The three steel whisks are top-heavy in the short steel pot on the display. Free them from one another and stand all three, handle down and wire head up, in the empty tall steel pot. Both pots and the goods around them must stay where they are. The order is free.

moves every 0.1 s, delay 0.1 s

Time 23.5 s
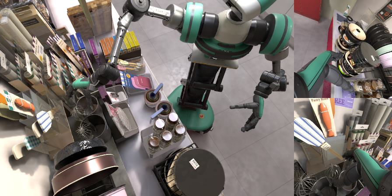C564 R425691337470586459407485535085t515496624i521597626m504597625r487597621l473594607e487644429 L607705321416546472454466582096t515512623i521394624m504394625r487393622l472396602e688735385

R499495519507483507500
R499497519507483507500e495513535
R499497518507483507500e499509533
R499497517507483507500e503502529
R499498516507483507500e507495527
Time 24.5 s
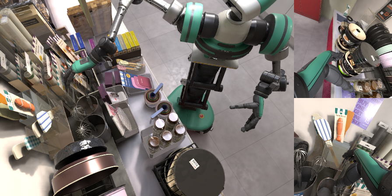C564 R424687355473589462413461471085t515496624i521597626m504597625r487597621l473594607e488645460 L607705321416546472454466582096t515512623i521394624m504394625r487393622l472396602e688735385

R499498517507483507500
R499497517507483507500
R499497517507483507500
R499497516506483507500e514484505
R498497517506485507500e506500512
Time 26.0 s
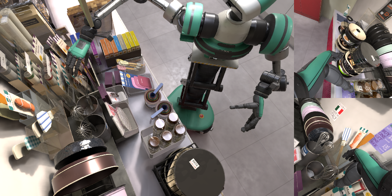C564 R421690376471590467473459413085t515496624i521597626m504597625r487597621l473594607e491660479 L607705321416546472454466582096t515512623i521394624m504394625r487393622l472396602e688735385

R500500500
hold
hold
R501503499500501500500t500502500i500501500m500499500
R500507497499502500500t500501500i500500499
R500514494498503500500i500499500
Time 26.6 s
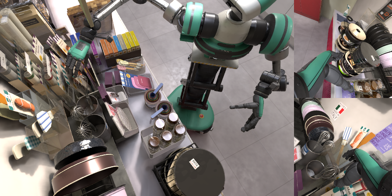C564 R421691376471590467473460413084t515498624i521597626m504597625r487597621l473594607e491660479 L607705321416546472454466582096t515512623i521394624m504394625r487393622l472396602e688735385

R499519492497504500500
R497523490497503500500
R494525490
R492524490499501500500
R493522492
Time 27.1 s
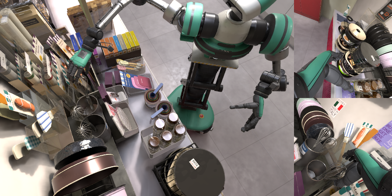C564 R419702371470589465469456415083t515498624i521596626m504596625r487597621l473594607e489661477 L607705321416546472454466582096t515512623i521394624m504394625r487393622l472396602e688735385

R494516494
R497509496
R499504498
R500501500
hold
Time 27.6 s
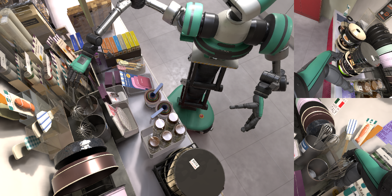C564 R417708369470589465469456416083t515498624i521596626m504596625r487597621l473594607e487664473 L607705321416546472454466582096t515512623i521394624m504394625r487393622l472396602e688735385

Rt500503500i500499500m500497500r500496500l499496502
Rt500509500i500493500m500491500r500491500l499490502
Rt500512500i500490500m500488500r500487500l500488501
Rt500512500i500490500m500488500r500487500l500488500
Rt500511500i500490500m500488500r500488500l500489500
Rt500498500i500490500m500501500r500488500l500489500
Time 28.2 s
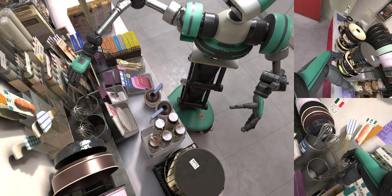C564 R417708369470589465469456416059t515510624i521585626m504583625r487582621l473578609e487664473 L607705321416546472454466582096t515512623i521394624m504394625r487393622l472396602e688735385

Rt500501500i500501500m500501500r500499500l500505500
Rt500508500i500502500m500501500r500504500
Rt501515499i500501499m500497499
Rt501512499i500496499r500501500
Rt500511499i500492499m500494499r500499500l500499500
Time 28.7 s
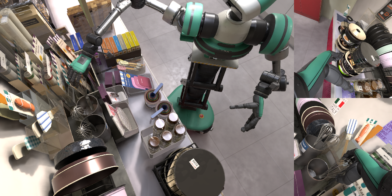C564 R417708369470589465469456416056t515513624i521585625m504583625r487580621l472581609e487664473 L607705321416546472454466582096t515512623i521394624m504394625r487393622l472396602e688735385

Ri500491500m500493500l500497500
Rt500511499r500499500
Ri500493500r500499500
hold
hold
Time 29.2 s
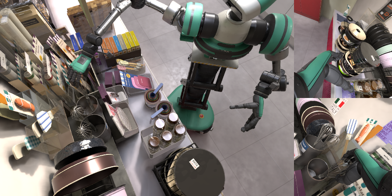C564 R417708369470589465469456416054t515512624i521583625m504581626r487578621l472578609e487664473 L607705321416546472454466582096t515512623i521394624m504394625r487393622l472396602e688735385

R501494500
R502488499500502500500
R503476498501504500500
R505466497501505500500
R506456496501506500500e508470496
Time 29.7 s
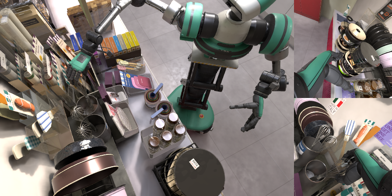C564 R417702368469589467466457417054t515512625i521583625m504581626r487578621l472578609e488660473 L606705321416546472454466582096t515512623i521394624m504394625r487393622l472396602e688735385

R507452496501507500500
R507450495501507500500
R509449493500507501500
R514452488500506501500
R521457481500503501500
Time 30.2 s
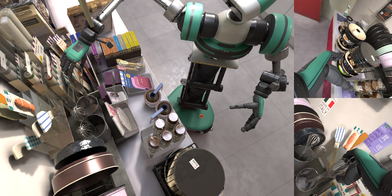C564 R421678366464589473456458421054t515512625i521583625m504581626r487578621l472578609e492646471 L607705321416546472454466582096t515512623i521394624m504394625r487393622l472396602e688735385

R527463473500500502500e506480486
R531467468500499503500e505480483
R532473463501498503500e503482479
R531478459500497503500e501484474
R526488454501497502500e499486467
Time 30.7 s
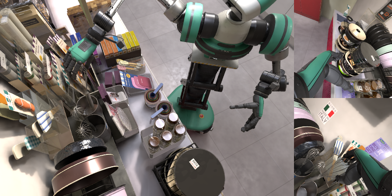C564 R434661352461588474457458420054t515512625i521583625m504581626r487578621l472578609e495636463 L607705321416546472454466582096t515512623i521394624m504394625r487393622l472396602e688735385

R520494451501497502500e499488461
R514501454501497501500e499491461
R511503461500497501500
R507502473
R504501484
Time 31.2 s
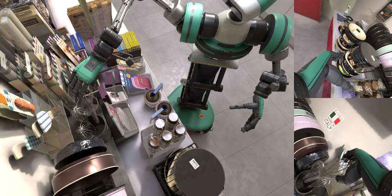C564 R443660330460588474462459417054t515512625i521583625m504581626r487578621l472578609e495631445 L606705321416546472454466582096t515512623i521394624m504394625r487393622l472396602e688735385

R502500493
R501499498500499500500
hold
hold
hold
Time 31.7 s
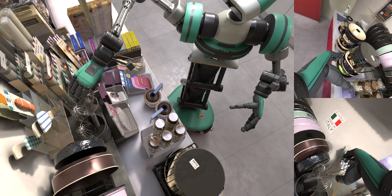C564 R444660327460588474463458417054t515512625i521583625m504581626r487578621l472578609e495630441 L607705321416546472454466582096t515512623i521394624m504394625r487393622l472396602e688735385

R500503501
R500508501500500501500
R501517501501500501500
R501525500502500501500
R501536500503500502500e500500496
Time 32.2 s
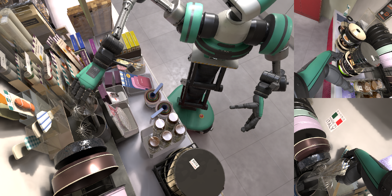C564 R444665327459588475463459417054t515512625i521583625m504581626r487578621l472578609e495631441 L607705321416546472454466582096t515512623i521394624m504394625r487393622l472396602e688735385

R502543500503499502500e499501495
R502548501503499503500
R502548501503499502500
R501545501503499502500
R501540501503500502500
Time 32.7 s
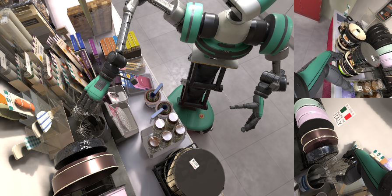C564 R444687327456587479466462414054t515512625i521583625m504581626r487578621l472578609e493633439 L607705321416546472454466582096t515512623i521394624m504394625r487393622l472396602e688735385

R501532501
R502526502501500501500
R503522502t501512499i500494500r500499500e494511499
R503520502
R502516502
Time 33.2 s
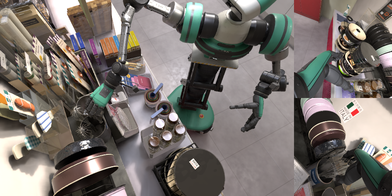C564 R445702328454587481467463413054t516512625i521583625m504581626r487578621l472578609e488641438 L606705321416546472454466582096t515512623i521394624m504394625r487393622l472396602e688735385

R501512501
R501506501
hold
hold
hold
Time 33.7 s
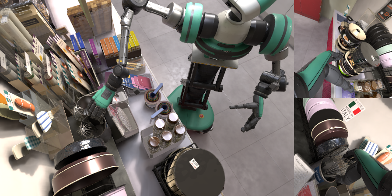C564 R445707328454587481467463413054t516512625i521583626m504580626r487578621l472578609e486645438 L606705321416546472454466582096t515512623i521394624m504394625r487393622l472396602e688735385

hold
Rm499496499r500499500
Rt500506500i500497500m500498500
Rt500499500i500501500m501500500r500501500
R500499500m500501500l500501500
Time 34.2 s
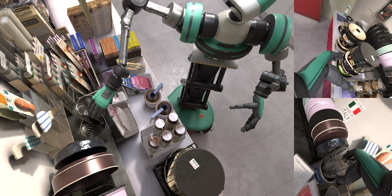C564 R445707328454587481467463413055t516511625i521583626m504581626r487577621l472578609e486644438 L606705321416546472454466582096t515512623i521394624m504394625r487393622l472396602e688735385

Rt500499500i500502500m500502500r500503500l500502500
Rt500499500i500502500m500502500r500503500l500503500
Rt500497500i500503500m500503500r500504500l500504500
Rt499491500i500508500m500509500r500512500l501510500
Rt499490500i500509500m500511500r500514500l501511498
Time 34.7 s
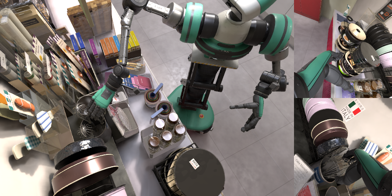C564 R445706328454587481467463413063t516508625i521587626m505585626r487582622l472583609e486644438 L607705321416546472454466582096t515512623i521394624m504394625r487393622l472396602e688735385

Ri500505500
Rt500498500m499503500r500503500l500503499
R502497501t500497500i500503500m499503500r500503500l500504499
R504492502
R509482504l499504499
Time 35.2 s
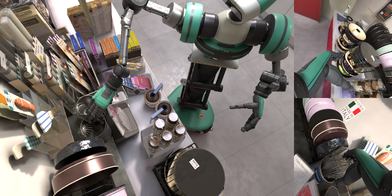C564 R446706328454587481467463413083t515498625i521596626m504595626r487596622l473595607e486644438 L607705321416546472454466582096t515512623i521394624m504394625r487393622l472396602e688735385

R515472506
R522463509
R526458513e521469516
R530460521
R533464529e519482534
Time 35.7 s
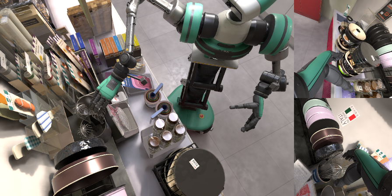C564 R455690333454587480467463413085t515497625i521597626m504596626r487597622l472596607e492635444 L606705321416546472454466582096t515512623i521394624m504394625r487393622l472396602e688735385

R534471533e514493539
R530476531e512498536
R523483524e507502528
R515490516e502506519
R508495508e500505510
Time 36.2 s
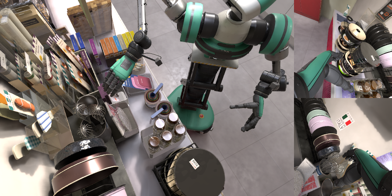C564 R469678348454586480467463413085t515497625i521597626m504596626r487597622l472596607e499630461 L607705321416546472454466582096t515512623i521394624m504394625r487393622l472396602e688735385

Re500502503
R501500500
hold
hold
hold
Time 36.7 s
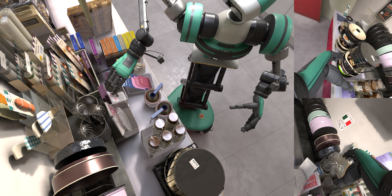C564 R471677349454587481467463413085t515497625i521597626m504596626r487597622l472596607e499632464 L607705321416546472454466582096t515512623i521394624m504394625r487393622l472396602e688735385

hold
hold
hold
hold
hold
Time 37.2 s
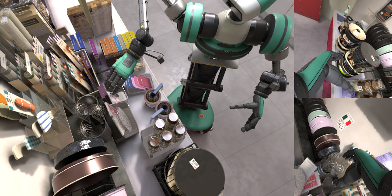C564 R470677349454587481467463413085t515497625i521597626m504596626r487597622l472596607e499632464 L607705321416546472454466582096t515512623i521394624m504394625r487393622l472396602e688735385

done
